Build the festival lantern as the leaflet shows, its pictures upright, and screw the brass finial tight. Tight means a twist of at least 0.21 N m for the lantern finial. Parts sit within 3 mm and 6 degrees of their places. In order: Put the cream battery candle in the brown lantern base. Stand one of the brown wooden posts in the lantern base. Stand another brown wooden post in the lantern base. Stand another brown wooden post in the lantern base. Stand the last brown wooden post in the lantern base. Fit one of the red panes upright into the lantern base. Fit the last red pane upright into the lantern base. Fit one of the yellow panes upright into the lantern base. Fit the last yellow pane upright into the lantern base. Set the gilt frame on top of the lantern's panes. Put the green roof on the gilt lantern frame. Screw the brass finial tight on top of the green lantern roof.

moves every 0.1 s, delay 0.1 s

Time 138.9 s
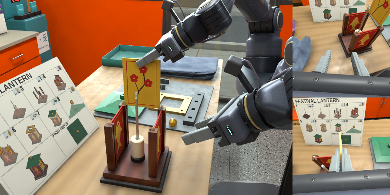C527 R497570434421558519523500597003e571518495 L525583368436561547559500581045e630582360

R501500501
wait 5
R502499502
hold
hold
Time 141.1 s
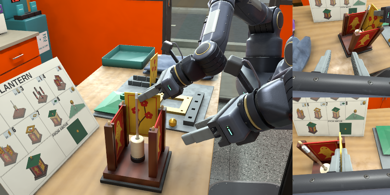C527 R497598434421558519523500597003e567529490 L525583368436561547559500581045e630582360

R501517502
R501512501
R501506501
R501503501500500500521
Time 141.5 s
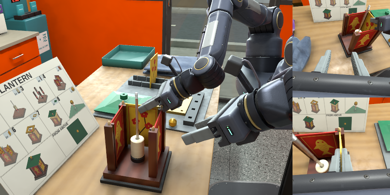C527 R497606434421558519523500597003e566534489 L525583368436561547559500581045e630582360

hold
hold
hold
hold
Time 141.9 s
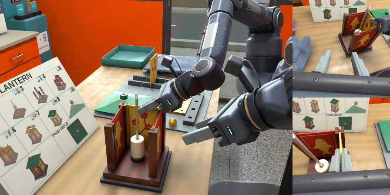C527 R497606434420557519523500597005e566534488 L525583368436561547559500581045e630582360

R501498501500500500500
R502498501
hold
hold
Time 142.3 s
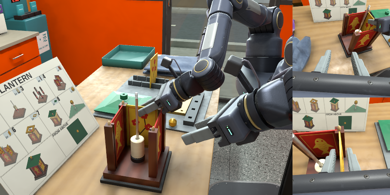C527 R497607434421558519523500597024e566535488 L525583368436561547559500581045e630582360

hold
R505496500
R510493499 L501499502500500500480
R517487497 L501500508500502500500
R523482498 L499501517500503500500
